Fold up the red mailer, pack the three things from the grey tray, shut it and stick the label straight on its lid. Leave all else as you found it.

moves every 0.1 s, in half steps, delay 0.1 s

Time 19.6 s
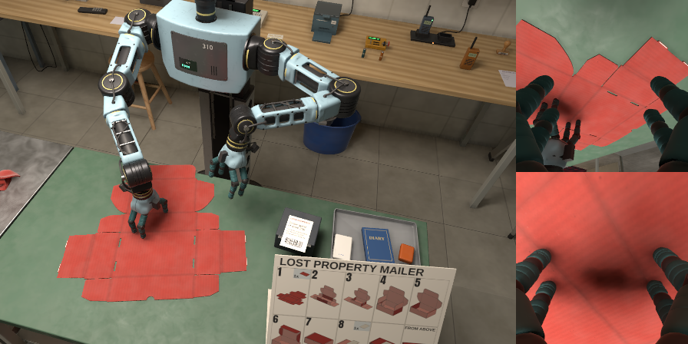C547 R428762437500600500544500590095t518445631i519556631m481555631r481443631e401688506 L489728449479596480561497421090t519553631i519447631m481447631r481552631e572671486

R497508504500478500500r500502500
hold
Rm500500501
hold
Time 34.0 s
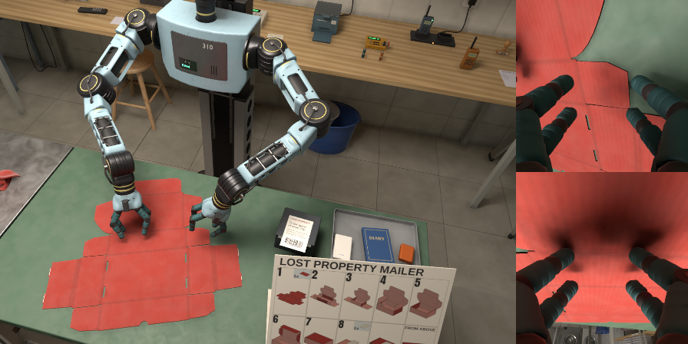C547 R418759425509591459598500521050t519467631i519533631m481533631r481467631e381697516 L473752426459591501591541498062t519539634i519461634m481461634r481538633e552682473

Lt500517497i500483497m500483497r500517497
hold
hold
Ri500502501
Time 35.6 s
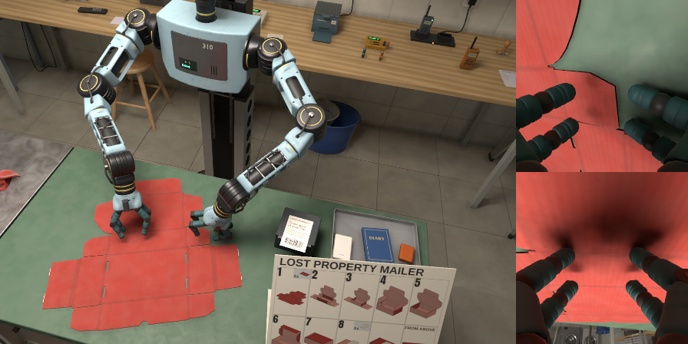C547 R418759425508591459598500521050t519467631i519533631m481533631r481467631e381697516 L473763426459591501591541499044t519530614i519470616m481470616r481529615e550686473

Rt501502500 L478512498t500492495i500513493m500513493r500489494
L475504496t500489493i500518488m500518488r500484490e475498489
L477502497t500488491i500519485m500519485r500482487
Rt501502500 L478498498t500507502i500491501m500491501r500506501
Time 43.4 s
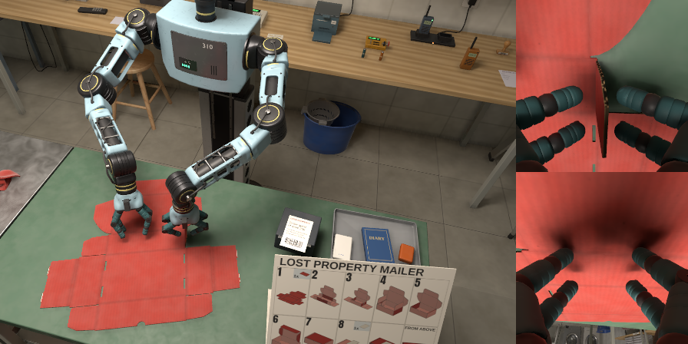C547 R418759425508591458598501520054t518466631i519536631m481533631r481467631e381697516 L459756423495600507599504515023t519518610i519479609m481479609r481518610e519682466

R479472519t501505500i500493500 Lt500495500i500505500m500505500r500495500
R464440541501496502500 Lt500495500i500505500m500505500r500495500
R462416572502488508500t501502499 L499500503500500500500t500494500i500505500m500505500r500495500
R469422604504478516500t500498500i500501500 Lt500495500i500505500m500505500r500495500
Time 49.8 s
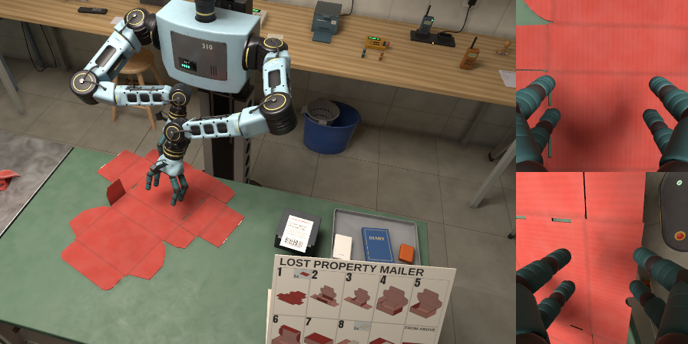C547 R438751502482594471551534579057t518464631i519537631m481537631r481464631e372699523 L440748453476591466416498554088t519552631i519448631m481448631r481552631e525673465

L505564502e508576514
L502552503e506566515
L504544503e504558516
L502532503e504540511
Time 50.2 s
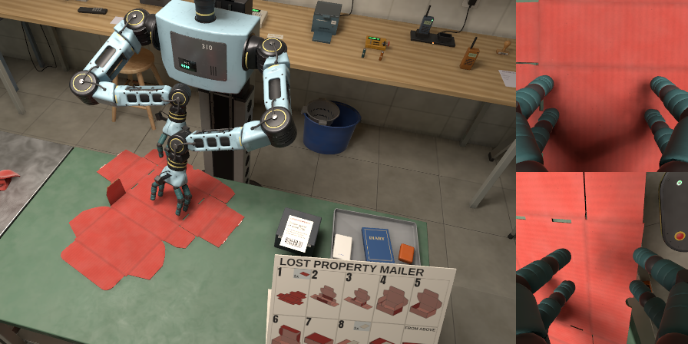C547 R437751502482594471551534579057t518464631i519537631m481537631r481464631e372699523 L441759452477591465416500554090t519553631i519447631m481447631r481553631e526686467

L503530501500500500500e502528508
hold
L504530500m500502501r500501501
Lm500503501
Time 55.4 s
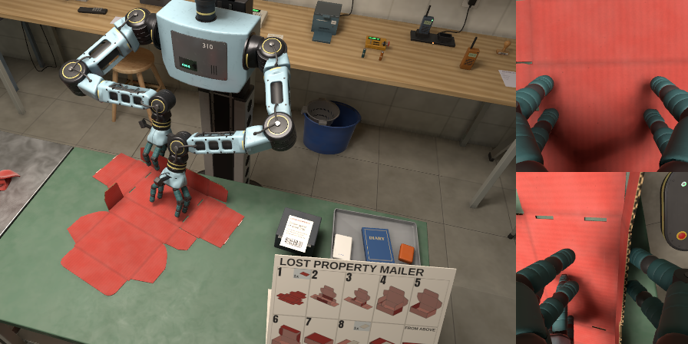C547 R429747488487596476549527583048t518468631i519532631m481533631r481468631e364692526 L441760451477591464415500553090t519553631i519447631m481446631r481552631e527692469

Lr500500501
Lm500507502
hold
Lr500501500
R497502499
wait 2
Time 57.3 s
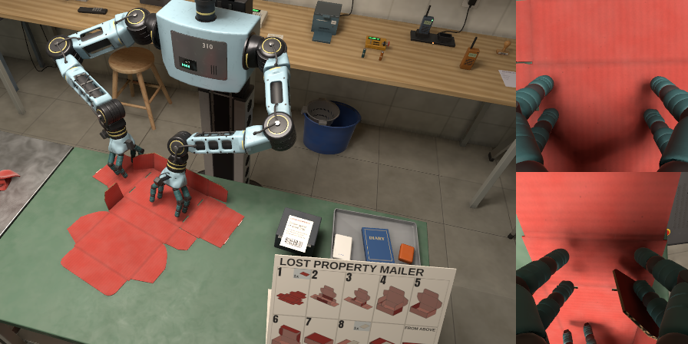C547 R401757487512598485551507586060t518462631i519538631m481541631r481462631e346687553 L441759451477591464415500553090t519553631i519447631m481446631r481552631e527692469

R570492445524498498500e548508397 Lm500509502
R580494467521498509500m500496500
R577500486520500514500
R564504500515500514500
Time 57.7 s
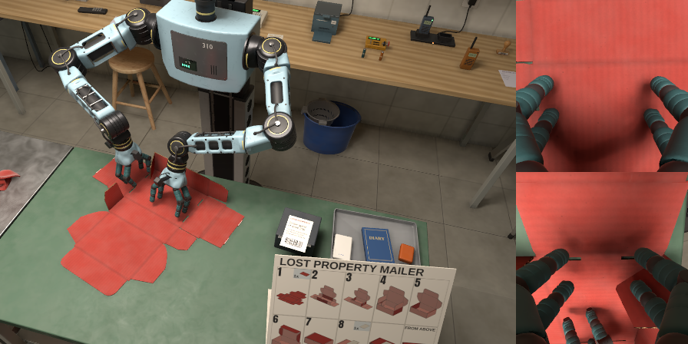C547 R412755479513599497549496587060t518462631i519538631m481537631r481462631e353688538 L441759451477591465415500553090t519553631i519447631m481447631r481553631e528692469

R542504506510502513500
R501496502499500503500
R460488498489500492500m500501500 Lr500503500
R422480512480500484500m500502500
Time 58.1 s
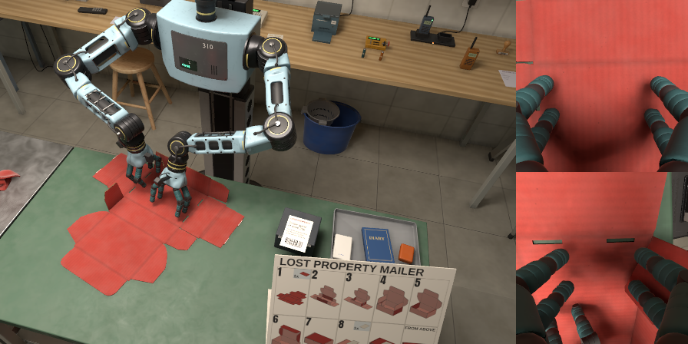C547 R418755479508600501550495587060t518462631i519538631m481536631r481462631e359689530 L441759451477591464415500553090t519553631i519447631m481447631r481553632e527692469

R402474534475504480500
R409464558479512482500m500502500
R425456570488524484500t500501500i500499500m500499500r500501500
R444466564502542483500t500506500i500492500m500491499r500508499 Lm500508502
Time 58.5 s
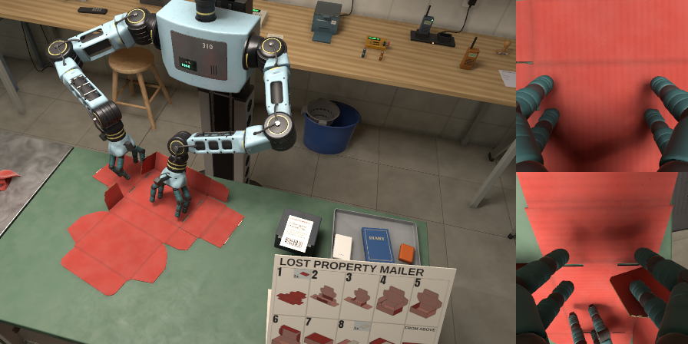C547 R403751484518598488553501585060t518462631i519538631m481537631r481462631e348686547 L441759451477591464415500553090t519553631i519447631m481447631r481553631e528692469

R454482549512560480500t500504500i500496500m500497500r500504500
R461500536519570478500t500508500i500488499m500488499r500512499
R463510528522574478500t500500501i500499500m500500501r500500501
R464514525524576477500t500500501r500499500
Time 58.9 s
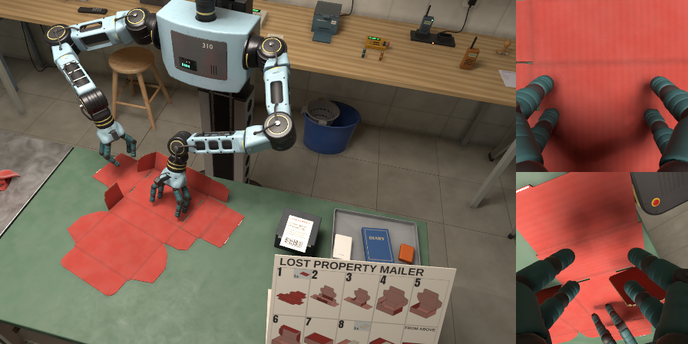C547 R396747493525596487576489564045t518469631i519530631m481529631r481470631e343682563 L441759451477591464415500553090t519553631i519447631m481447631r481553631e528692469

R465516524524576477500t500501500i500501500m500502500r500498500 Lr500503500
R467516523522576478500
R469516522522574478500t500501499i500500501
R468518520522574478500t500505499i500492499m500491499r500509499
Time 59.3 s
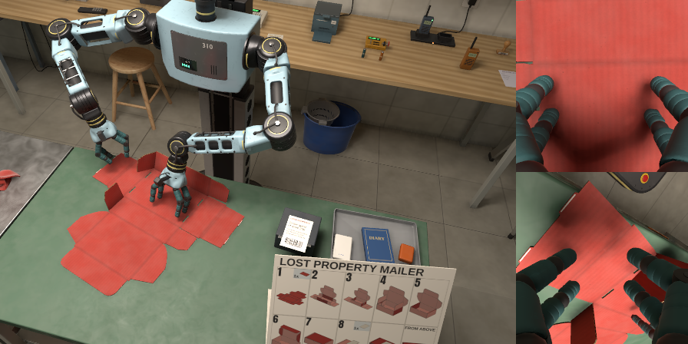C547 R390750497531594487593473523046t518469631i519531631m481530631r481469631e342681570 L441759451477591464415500553090t519553631i519447631m481447631r481553631e528692469

R468518520522574478500t500501500i500499500m500499500r500501500
R470516519520568482500t500507499i500489498m500489498r500511498
R475512516516556484500t500499501i500502501m500503501r500498501
R484508512510536490500
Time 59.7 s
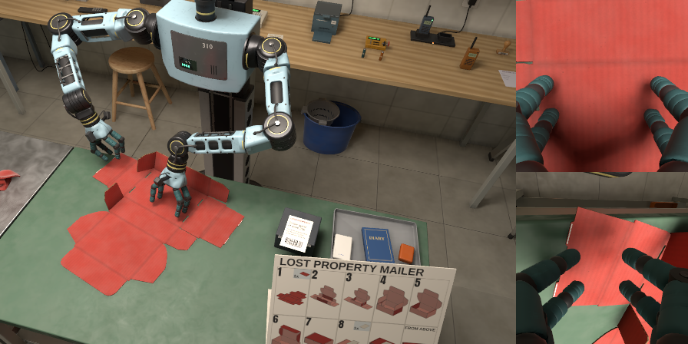C547 R385752500536592484590462481035t518474630i519525630m481524630r481475630e342679577 L441759451477591464415500553090t519553631i519447631m481447631r481553631e527692469

Ri500505501r500495501
Rm500503500 Lr500504500
hold
hold
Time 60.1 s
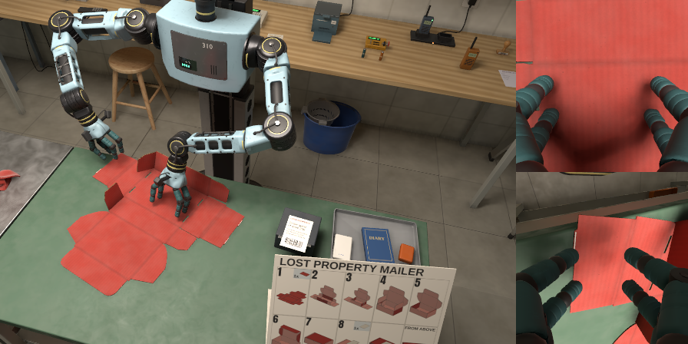C547 R384753501537591483586459470042t518471631i519529631m481529631r481471631e342678579 L441759451478591464415500553090t519553631i519447631m481447631r481553631e528692469

hold
R501500497t500495501i500506501m500505501r500495501
Rt500483503i500517503m500517503r500483503
Rt500474501i500529501m500529501r500471501
Rt500470498i500530499m500530499r500470499
Ri500522497m500522497r500478497
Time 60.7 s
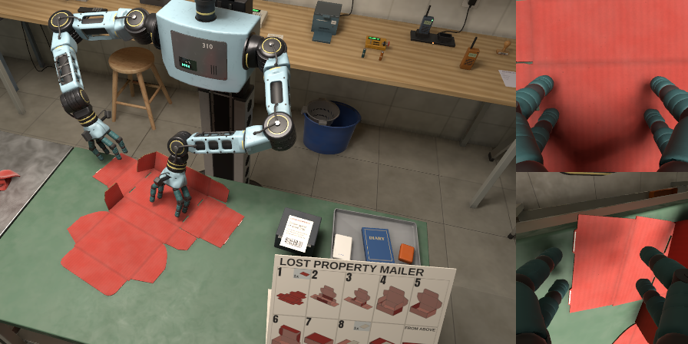C547 R384753501537591483586459470084t518449634i519549634m481550634r481451634e342678579 L441759451478591464415500553090t519553631i519447631m481447631r481553631e527692469

hold
hold
hold
R498504501t500505500i500495500m500494500r500506500
R497506502502502499500t500512500i500488500m500488500r500512500
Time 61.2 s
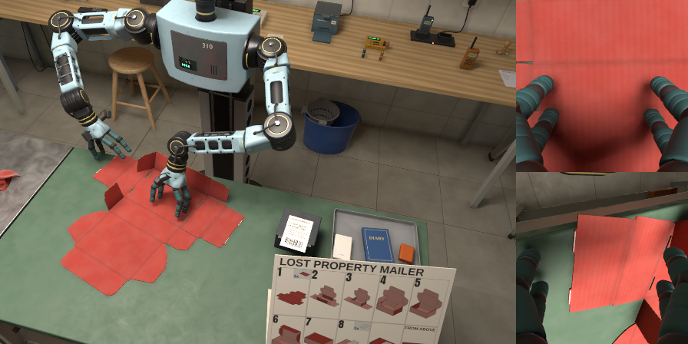C547 R384753501537591483586459470112t518434631i519566631m481566631r481435631e342678579 L441759451478591464415500553090t519553631i519447631m481447631r481553631e527692469

R497512502t500511500m500488500r500512500
R498520501t500511500i500489500m500489500r500511500 Lr500505499
R499534498t500511500i500489500m500489500r500511500
R499546498t500511495i500489497m500489495r500511495
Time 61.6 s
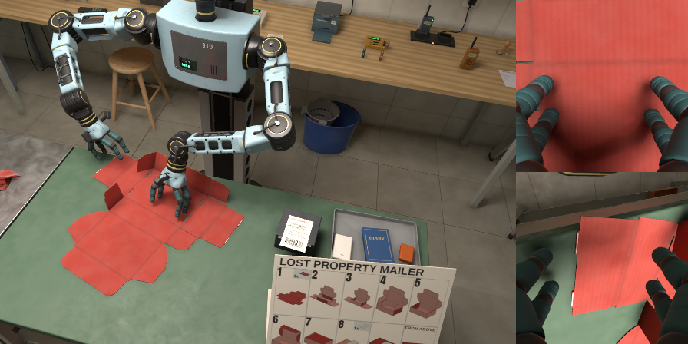C547 R383754502537591483586459469090t518447631i519553631m481553631r481447631e342678579 L441759451478591464415500553090t519553631i519447631m481447631r481553631e527692469

R501550497t500510489i500489492m500489490r500511490
R503548496t500516483i500486485m500483483r500517483e501514481
R506548494t500514485i500485483m500485484r500514484e500512479 Lr500505500
R508538493i500488486m500489488r500509489
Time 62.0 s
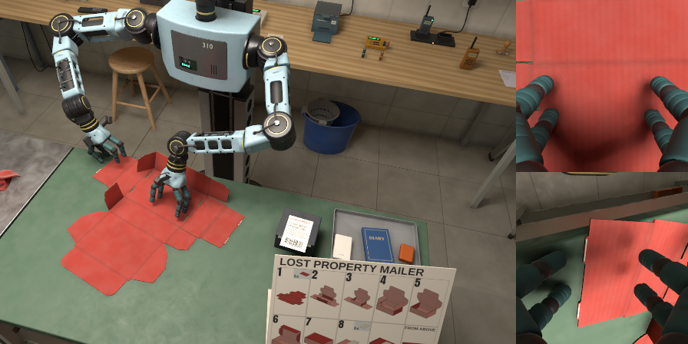C547 R383761502536592484586460469058t519464620i519539624m481537623r481464622e342680577 L441760451478591464415500553090t519553631i519447631m481447631r481553631e527692469

R511524491i500495494m500496495r500503496
R518514487i500497496m500498497r500500499
R523510487497500499500t500503499i500492497m500493497r500506498
R521508488496500500500t500506497i500486493m500487493r500511495 Lr500505501
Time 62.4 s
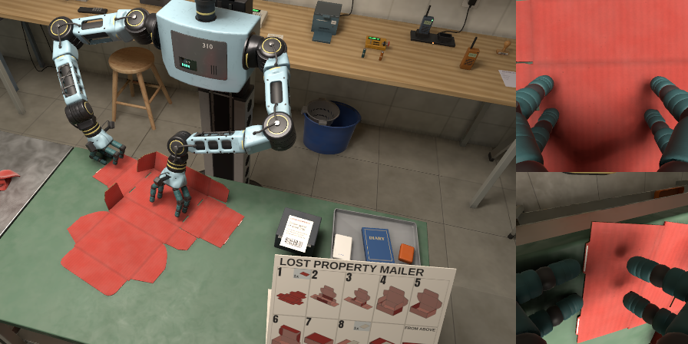C547 R384765501537592483586460469035t518476609i519528612m481527612r481475610e342681574 L441760451478591464415500553090t519553631i519447631m481447631r481553631e527692469

R519506489490500503500i500491496m500491496r500509496 Lm500509502
R519502489484498504500t500501500i500500499m500499500r500505499
R519498489471498510500t500497502i500509504m500509504r500499502 Lr500507500
R517494490458498515500r500500501 Lm500511502
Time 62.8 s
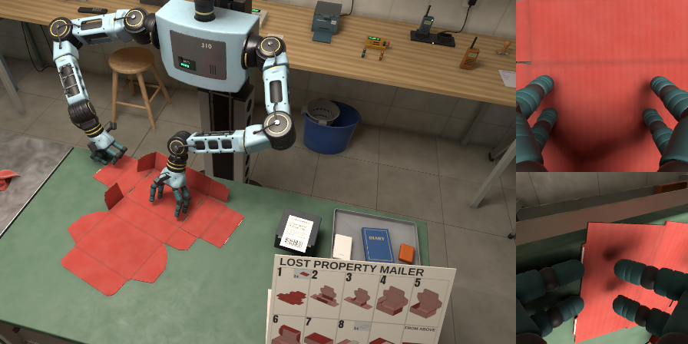C547 R385765500534592479587461469022t518479607i519517607m481517607r481476609e342681575 L441759452477591465416499553090t519553631i519447631m481445631r481551632e528692469

R515492489451500519500 Lr500508499
R514494488451508519500 Lm500511502
R513496481462530514500 Lm500511502r500508499
R513498474474554508500t500497504i500501500r500499501
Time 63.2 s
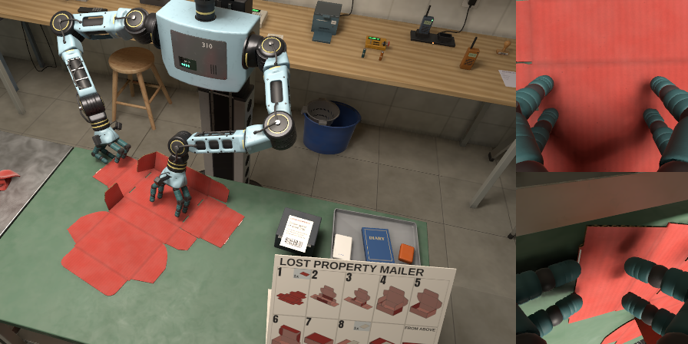C547 R385764500525587458590464477033t518476608i519526611m481526611r481475610e343679582 L441759451477590464415500553090t519553631i519447631m481446631r481552632e528692469

R502502495502498499500t501496504 L502504495500500500500
Lr500508499
Rt501497503 Lm500512501
Lm500510501r500498500
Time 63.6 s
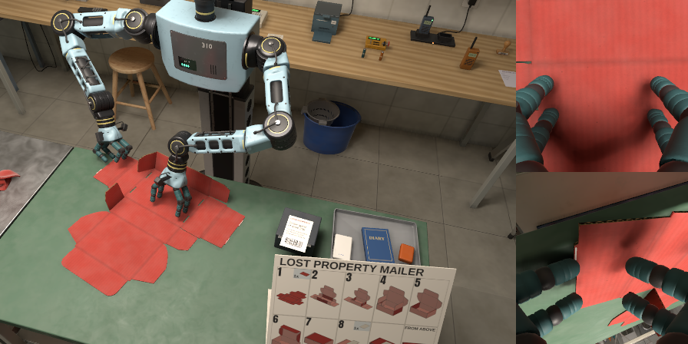C547 R385763499518586452590466472034t519476609i519526611m481526611r481474611e343679583 L441759451478591464415500553090t519553631i519447631m481448632r481558631e528692469

Rt499495505 Lr500495500
R499506498497502499500t498494505 Lm500507501r500495500
R501506490496526500500t499493505 L497510502m500506501r500496500
R507506475491560500500 L495518503502500503500m500505501
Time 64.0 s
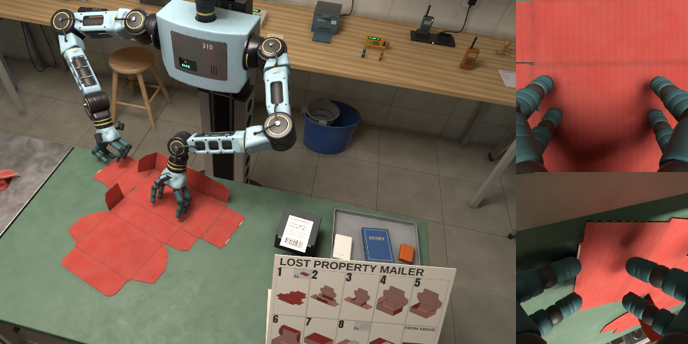C547 R385763499521586454591465476034t520477610i519527611m481526611r481474611e343678583 L441759451478591464415501553090t519553631i519447631m481450632r481555631e528692469

R511504466486584499500t499492504 L493524504r500497500
R512502468485570497500t501493504 Lm500505501
L498524501502500503500r500499501
Lr500501501
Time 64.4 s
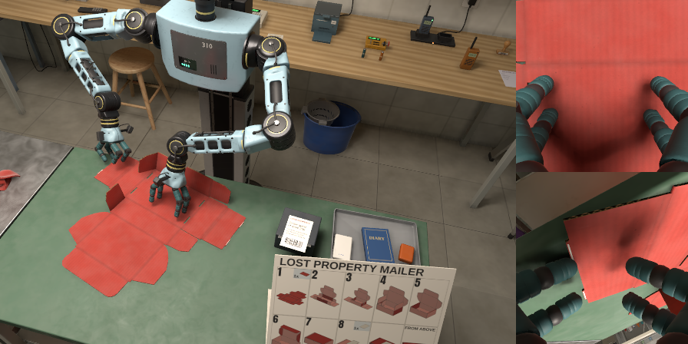C547 R385762497502585447578465448038t518472612i519527611m481526611r481474611e343682580 L440760451477590464415500553090t519553631i519447631m481445631r481551630e527692469

Rt500497502 L501524497m500511501
R511510482495504496500t500498501 Lm500512502r500503501
Lr500504501
R507512480t500499500 Lm500513502r500504501
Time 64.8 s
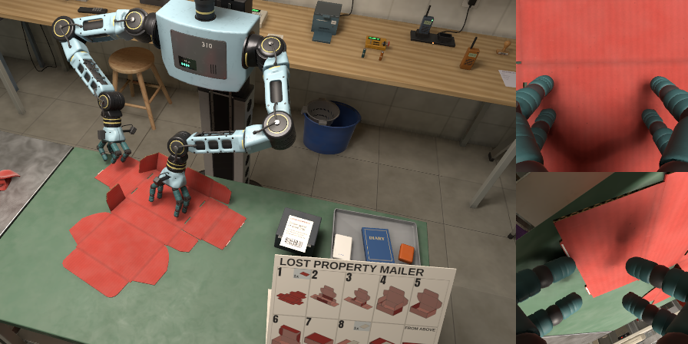C547 R385761497499584446574464443039t519471613i519527611m481526611r481474611e343683580 L440760451476590464416499553090t519553631i519447631m481444630r481550631e528692469

R505510481497502495500 Lr500504501
R506504483498502492500 Lm500513502
R506498485504502486500t500500499 Lr500505500
R505494484509502479500 Lm500514502r500505500
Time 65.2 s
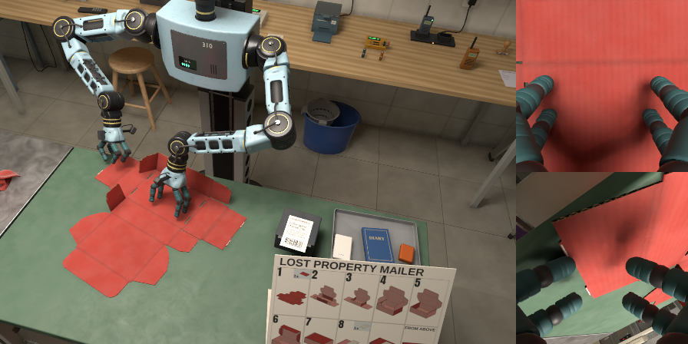C547 R385761497500585447574464442039t519471613i519527611m481526611r481474611e343683580 L440759451476590464416499554090t519553631i519447631m481445630r481551631e528692469

R505488484518502471500t500502498 Lr500505500
R506482483525502463500t500503497 Lm500514503r500505500
R509480483531500457500t499504496
R514480483537498452500t499505495
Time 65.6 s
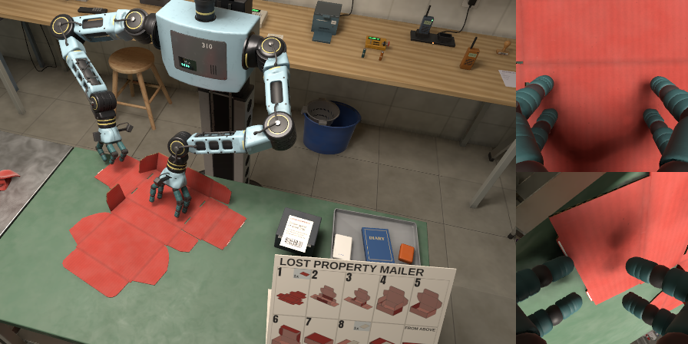C547 R385760496510589456569462438041t519470614i519527611m481526611r481474611e343681579 L441760451477591465416499554090t519553631i519447631m481446630r481552631e528692469

R518482483541494450500t499505495 Lm500515503r500506500
R520484482541490450500t498504495
R523490485541480454500t499503496 Lm500517502
R527494487539466460500
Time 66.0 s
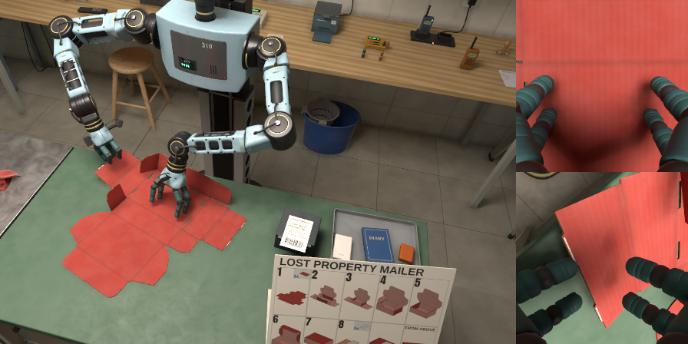C547 R386757496534591478561460431036t518474610i519527611m481526611r481474611e342681575 L441759451477591465416499554090t519553631i519447631m481445631r481552632e528692469

R529498491535450469500 Lm500517502r500506499
R529500495527438478500t501499501 Lm500517502r500506499
R526500501515436487500t501498502e518524421 Lm500517502
R524502505508438493500e517514436
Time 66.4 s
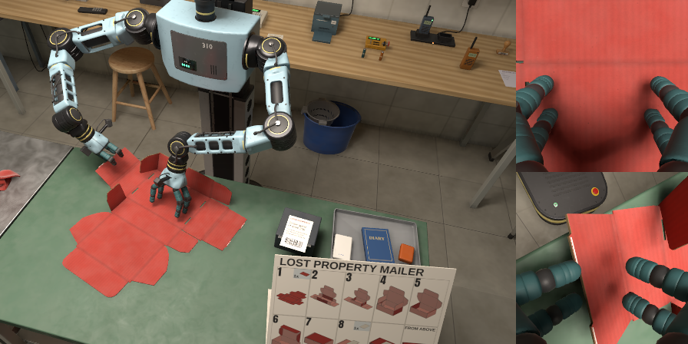C547 R389756496552585508570463439034t517476608i519527611m481526611r481474611e344687562 L441759451477591465416500554090t519553631i519447631m481446631r481553631e528692469

R516500507503452498500t500498502 Lm500518502
hold
R505500502500488500500t500498501
Rt501498501r500501499
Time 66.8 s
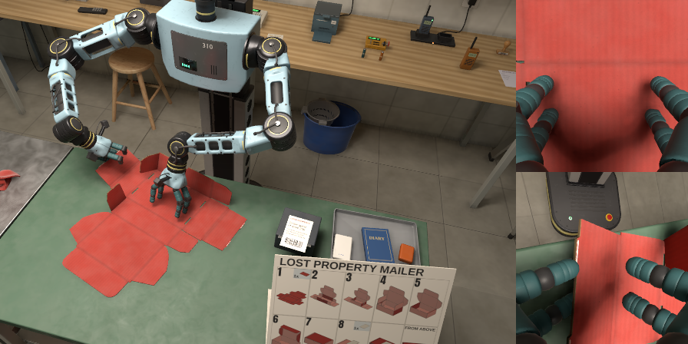C547 R392756497549583526584463460036t518474610i519527611m481526611r481473611e347688554 L441760451477591465415500553090t519553631i519447631m481446631r481554631e528692469

hold
hold
R508490498494488501500t500498501 Lm500518502r500504500
R515478494488478502500
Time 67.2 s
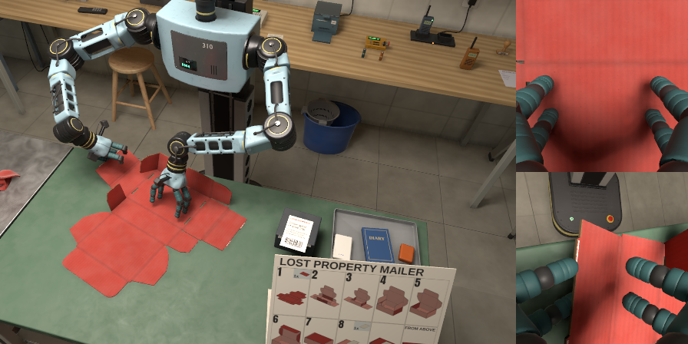C547 R392756498549583526584463461036t519474610i519527611m481526611r481473611e347688554 L441760451477591465415500553090t519553631i519447631m481446631r481554631e528692469

R527454487481478504500
R538434478479488503500r500502498
R554422470477498504500
R563420462477506504500 Lm500519502
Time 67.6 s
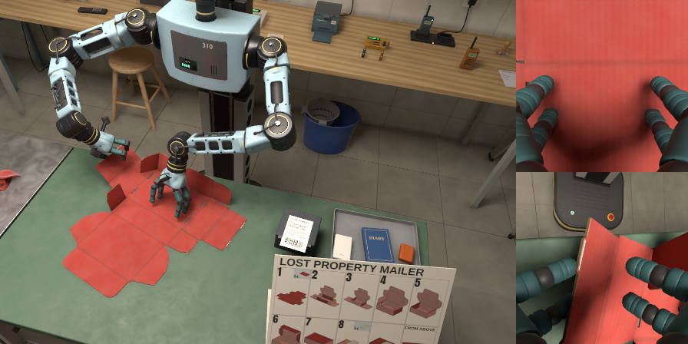C547 R395750496545586524588461473037t519473611i519527611m481526611r481473611e346687553 L441760451477591465415500553090t519553631i519447631m481446631r481554631e528692469

R576426455477510504500t500500499
R582436449477512504500
R589450445477508504500e513492454 Lr500503500
R589466445479504503500e520496443
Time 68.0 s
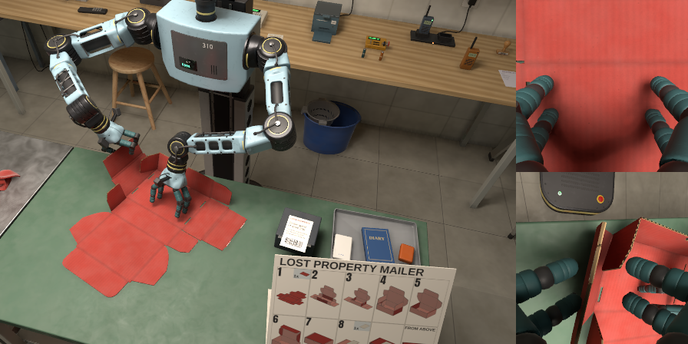C547 R407737489543590511588460474037t519474610i519527611m481526611r481474610e346684550 L441760451477591464415500553090t519553631i519447631m481446631r481554631e527692469

R585482447483502503500e526500437
R569492459485500502500 Lm500519502
R517488490487492501500
R457480529488484502500r500500501
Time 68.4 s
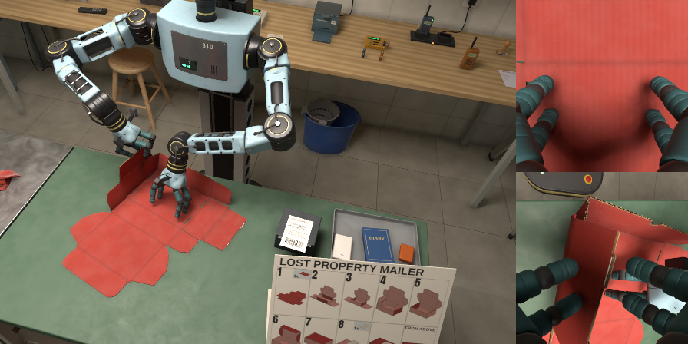C547 R421733481541591500589460477036t519474610i519527611m481526611r481474610e351684541 L441760451478591464415500553090t519553631i519447631m481447631r481554631e527692469

R406474562486472512500 Lr500502500
R389474576486460524500
R428486564485444534500 Lr500501500
R482498542483432539500
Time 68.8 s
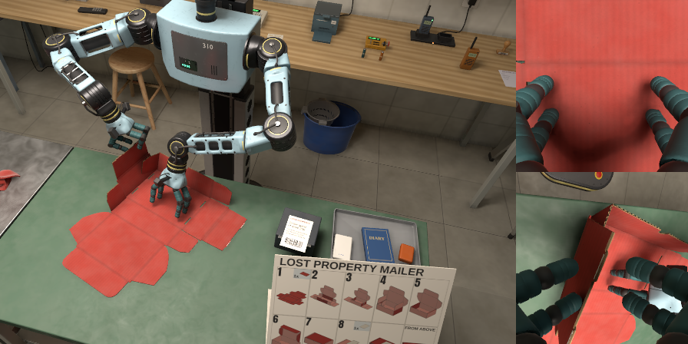C547 R411729488537593497593463492036t519474610i519527611m481526611r481474611e346681550 L441760451478591464415500553090t519553631i519447631m481447631r481554631e527692469

R529508523481424540500 Lm500520503
R548512512480422541500e521496435
R553514512480422541500 Lr500501501
R554514511478422542500
